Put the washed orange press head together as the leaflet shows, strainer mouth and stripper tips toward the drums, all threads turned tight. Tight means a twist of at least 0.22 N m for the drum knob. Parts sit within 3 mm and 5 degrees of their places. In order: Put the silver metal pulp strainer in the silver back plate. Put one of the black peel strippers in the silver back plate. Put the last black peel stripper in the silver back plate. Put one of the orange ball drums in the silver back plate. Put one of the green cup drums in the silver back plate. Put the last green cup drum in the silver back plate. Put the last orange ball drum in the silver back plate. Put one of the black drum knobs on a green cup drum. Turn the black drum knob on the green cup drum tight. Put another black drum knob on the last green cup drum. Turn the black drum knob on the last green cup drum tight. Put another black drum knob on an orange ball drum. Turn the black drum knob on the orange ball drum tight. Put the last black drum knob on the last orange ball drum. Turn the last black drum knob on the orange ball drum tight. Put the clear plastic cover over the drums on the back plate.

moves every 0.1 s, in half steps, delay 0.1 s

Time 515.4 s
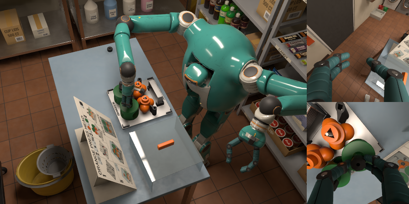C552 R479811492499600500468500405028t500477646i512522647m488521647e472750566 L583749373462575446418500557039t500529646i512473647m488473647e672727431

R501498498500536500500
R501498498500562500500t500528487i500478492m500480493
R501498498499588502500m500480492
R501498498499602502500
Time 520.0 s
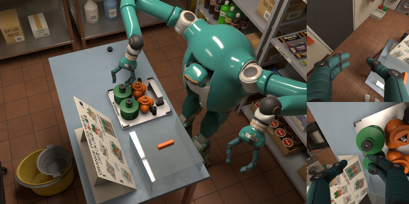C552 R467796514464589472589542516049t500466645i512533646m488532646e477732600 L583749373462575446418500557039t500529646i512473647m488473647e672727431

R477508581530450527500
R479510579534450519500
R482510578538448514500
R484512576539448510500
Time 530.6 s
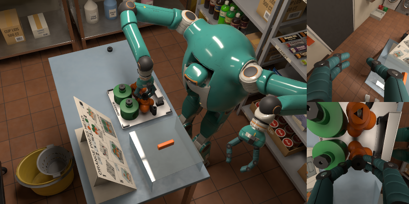C552 R499810500499600500593501536026t500478645i512519646m488522646e477729567 L583749374462575445418500557039t500529646i512473647m488473647e672727431

R502506499500606500500i500494498m500491498e506484493
R502506499500606500500
R502506499499606502500
R501506498499584502500
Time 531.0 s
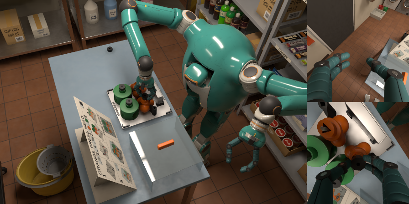C552 R499810500500600500592500460025t500478645i512519646m488522646e478725567 L583749374462575446418500557039t500529646i512473647m488473647e672727431

R501506498500542500500
hold
hold
R500500500
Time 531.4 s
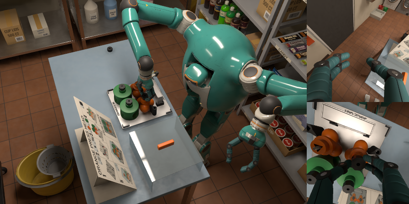C552 R499810500500600499570500429026t500478645i512519645m488522646e479724566 L583749374462575446418500557039t500529646i512473647m488473647e672727431

hold
hold
hold
R500500500
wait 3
Rt500512496
R501504498500502500500t500506498i500497499m500495499
R501506498500504500500t500499500i500501500m500501500
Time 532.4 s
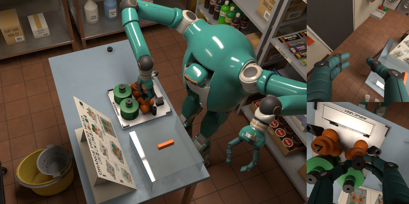C552 R499810500500600499570500429026t500478645i512520646m488522646e479724567 L583749373462575446418500557039t500529646i512473647m488473647e672727431

R501506498t500498500i500502500m500502500
R499506498502496501500t500498500i500503500m500503500
R499504498502488501500t500497500i500504500m500504500
R501500498500474500500t500495500i500506500m500504500
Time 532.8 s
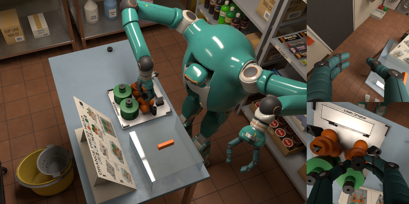C552 R499811500500600500570500428030t500476645i512521646m488524646e479724566 L583749373462575446418500557039t500529646i512473647m488473647e672727431

R500500500501440498500t500495500
R500500500501408498500t500497500
R501502498499392498500i500502501
R500502500500390500500e495514503
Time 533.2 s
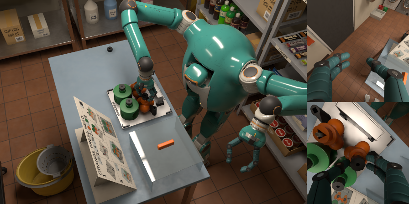C552 R499811500500600500593500464040t500470645i512527646m488528646e478727566 L583749373462575446418500557039t500529646i512473647m488473647e672727431

R500500500500388500500
R501498498501388498500
R500502500501390498500
R501502498498390499500e496510501
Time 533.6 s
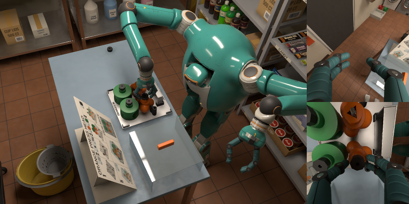C552 R499811500500600500590500544041t500470645i512528647m488528646e476730567 L583749373462575446418500557039t500529646i512473647m488473647e672727431

R501500498498388499500
R500500500500388500500
R500500500501388498500
R502500501501388498500
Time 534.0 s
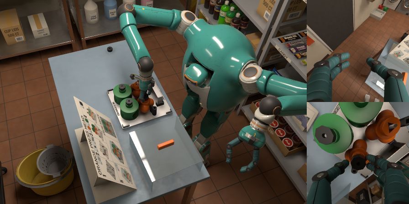C552 R499811500500600499528501596041t500470645i512528647m488528646e475733568 L583749373462575446418500557039t500529646i512473647m488473647e672727431

R502500501500388500500e498508499
R500500500500388500500
R500500500500388500500
R502502501501388498500
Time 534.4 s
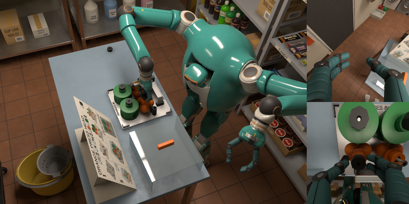C552 R499811500500600500448500585041t500470645i512528647m488528646e474736568 L583749373462575446418500557039t500529646i512473647m488473647e672727431

R502500501501388498500e498508501
R500500500501390498500
R499500502500390500500
R499502502498388499500
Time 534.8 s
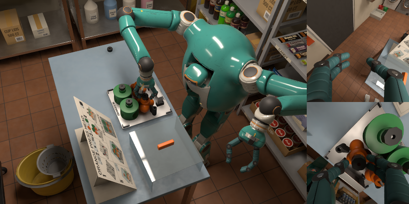C552 R500811500500600500402500519041t500470645i512528647m488528646e474738568 L583749373462575446418500557039t500529646i512473647m488473647e672727431

R500500500499388498500e497506503
R500500500501388498500
R500500500500388500500
R499500502500388500500
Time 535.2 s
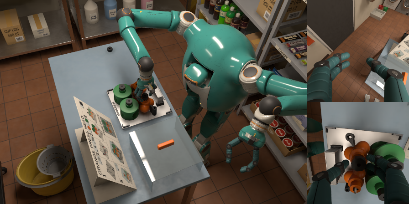C552 R500811500500600500420500440041t500470645i512528647m488528646e473740569 L583749373462575446418500557039t500529646i512473647m488473647e672727431

R499500502500390500500e500506500
R498500499500396500500
R498500499500434500500
hold
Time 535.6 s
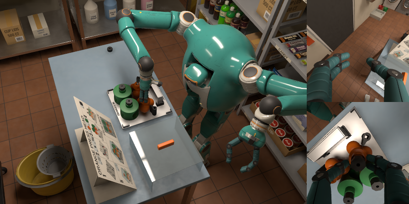C552 R499811500499600499489499401041t500470645i512528647m488528646e473742569 L583749374462575446418500557039t500529646i512473647m488473647e672727431

hold
R500500500500500500500
hold
Rt500504500i500496500m500497500
R500500500500502500500t500510500i500495500m500491500
R500500500500504500500t500504500i500495500m500496500
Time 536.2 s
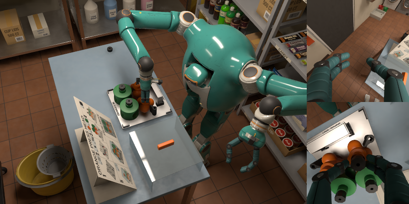C552 R499811500500600499499499400040t500471645i512527647m488528646e472743569 L583749373462575446418500557039t500529646i512473647m488473647e672727431

R500500500500506500500t500504500i500495500m500496500
R501500498500506500500t500501500i500498500m500501500
R501500498500506500500t500506499i500497499m500497500
R500500500500508500500t500510497i500494498m500493498
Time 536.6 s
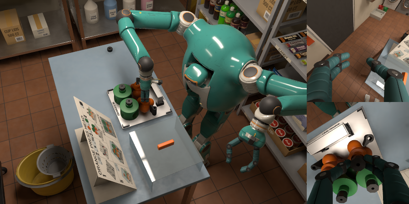C552 R499811500500600500495500400030t500476646i512522647m488523646e473743569 L583749373462575446418500557039t500529646i512473647m488473647e672727431

R500500500500518500500t500514495i500492497m500490497
R501500498500536500500
R501500498500566500500t500513496i500492498m500490498
R502498499500594500500e502486499
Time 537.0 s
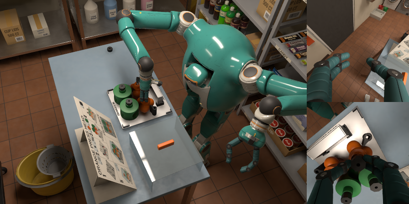C552 R499811500500600500480500402026t500478645i512520646m488522646e473743569 L583749373462575446418500557039t500529646i512473647m488473647e672727431

R502498499500606500500m500490497
R501500498500610500500
R501500498500610500500
R501500498499610502500e505486497
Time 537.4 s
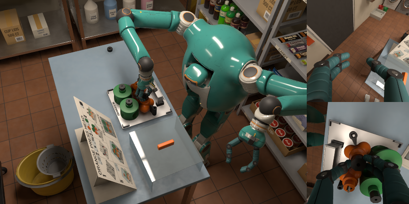C552 R499811500500600500419500441026t500478645i512520646m488522646e473741569 L583749373462575446418500557039t500529646i512473647m488473647e672727431

R502500499499610502500
R502500501500610500500
R500500500500610500500
R500500500502610501500e503486495
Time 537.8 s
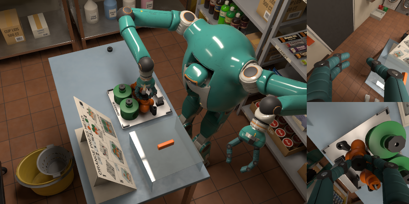C552 R499811500500600499402500519026t500479645i512521646m488523646e474739569 L583749373462575446418500557039t500529646i512473647m488473647e672727431

R500500500502610501500
R502500501500608500500
R502500501500608500500e504486499
R502500501500610500500
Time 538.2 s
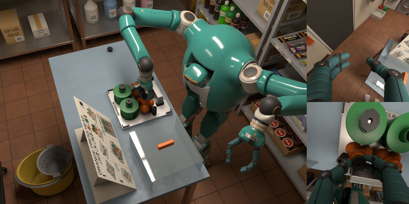C552 R499811499500600500447500585026t500479645i512521646m488523646e474736568 L583749373462575446418500557039t500529646i512473647m488473647e672727431

R502500501499610502500
R502500501499610502500
R502500501500610500500e505484497
R502500501500610500500
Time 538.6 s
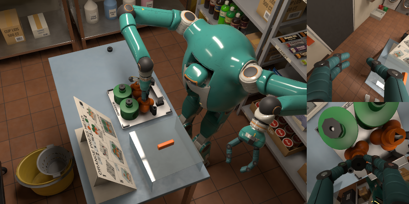C552 R499811500499600499525501597026t500479645i512521646m488523646e475734568 L583749373462575446418500557039t500529646i512473647m488473647e672727431

R504500501500608500500
R504500501500610500500
R504500501500610500500e505484495
R502500501500608500500
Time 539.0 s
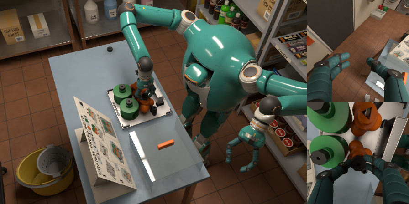C552 R499811500500600499588500548026t500478645i512520646m488522646e476731568 L583749373462575446418500557039t500529646i512473647m488473647e672727431

R502500499500610500500
R502500499500610500500
R502500499500610500500e510480492
R502500499500602500500
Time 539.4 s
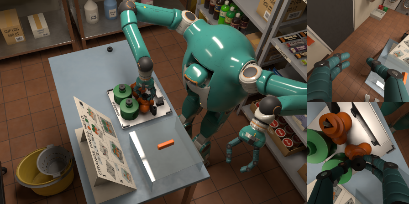C552 R499811500500600500595500469026t500478645i512520646m488522646e477728567 L583749374462575446418500557039t500529646i512473647m488473647e672727431

R502500499500564500500
R502500499500524500500
hold
hold
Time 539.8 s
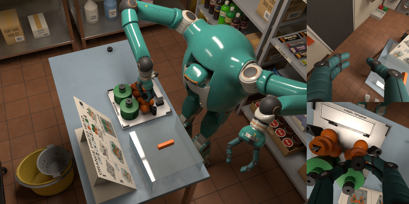C552 R499811500500600500569500428026t500478645i512520646m488522646e478725566 L583749374462575446418500557039t500529646i512473647m488473647e672727431

R501500498500500500500t500509497i500494498m500492498
R501500498500502500500t500503499i500498499m500497499
R501500498500500500500t500499500i500501500m500501500
R501500498500494500500t500498500i500502500m500502500
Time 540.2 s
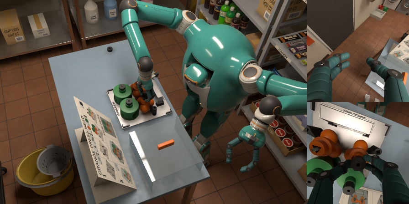C552 R499811500500600500568500427027t500477645i512520646m488522646e478725566 L583749373462575446418500557039t500529646i512473647m488473647e672727431

R500500500500486500500t500497500i500504500m500504500
R500500500500474500500t500497500i500505500m500505500
R500502500500442500500t500495499i500506500
R500502500500408500500t500496499
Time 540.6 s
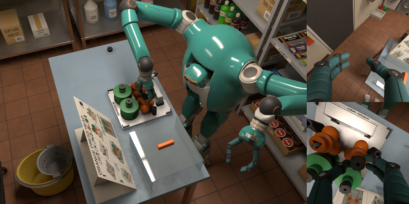C552 R499811500500600500579500439035t500473646i512524646m488527646e478725566 L583749373462575446418500557039t500529646i512473647m488473647e672727431

R500500500500392500500t500498500
R500500500501388498500e495512503
R501500498501388498500
R501500498500388500500
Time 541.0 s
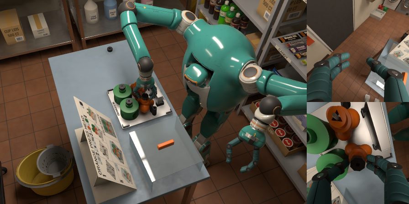C552 R499811500500600500599500514041t500470645i512528646m488528646e477729567 L583749373462575446418500557039t500529646i512473647m488473647e672727431

R500500500500388500500
R501500498499388498500
R500500500501388498500e498510501
R500500500500390500500
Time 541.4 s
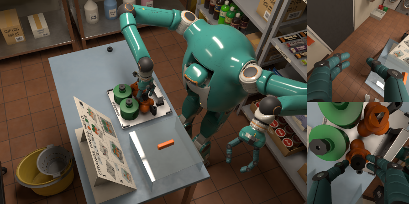C552 R499811500500600500556500583040t500471645i512528646m488528646e475733567 L583749373462575446418500557039t500529646i512473647m488473647e672727431

R501498498500388500500
R502502501501388498500
R500500500501388498500e495510503
R500500500498388499500
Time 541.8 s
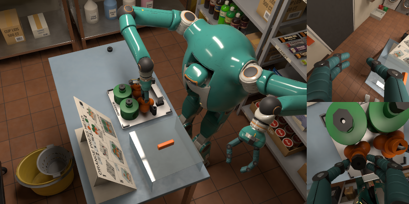C552 R499811500500600500477500597040t500471645i512528646m488528646e475735568 L583749373462575446418500557039t500529646i512473647m488473647e672727431

R502500501498390499500
R502500501501390498500
R500500500501388498500e498506499
R500500500500388500500
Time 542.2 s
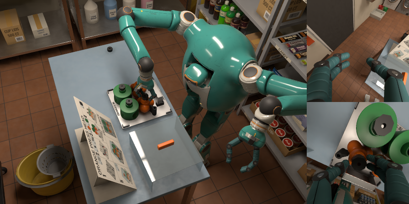C552 R500811500500600500413500549040t500471645i512528646m488528646e474738568 L583749373462575446418500557039t500529646i512473647m488473647e672727431

R499500502500388500500
R499500502500388500500
R499500502501388498500e499508504
R500500500501388498500
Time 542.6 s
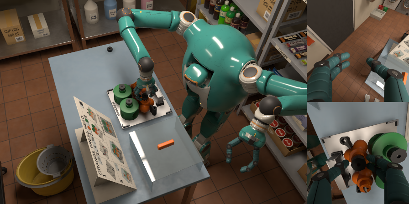C552 R499811500500600500405499468040t500471645i512528646m488528646e473740568 L583749373462575446418500557039t500529646i512473647m488473647e672727431

R500500500501388498500
R500502500501388498500
R498500499498390499500e498504501
R500500500498396499500
